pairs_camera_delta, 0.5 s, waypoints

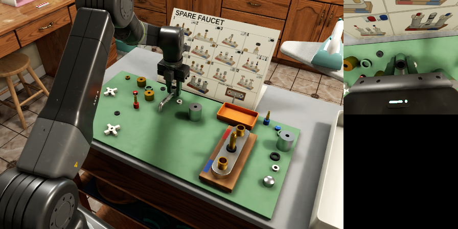R 9 -92 1127, 3 72 70, 87 32 -37, 30. Base. Camera 715, 0 -75 -66

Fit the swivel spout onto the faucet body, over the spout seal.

position x=+1 y=-23 z=-22 rotation rx=+0.0 ry=+0.4 rz=+0.3 grip=-29 | base forward=+0 left=+0 turn_left=+0.0
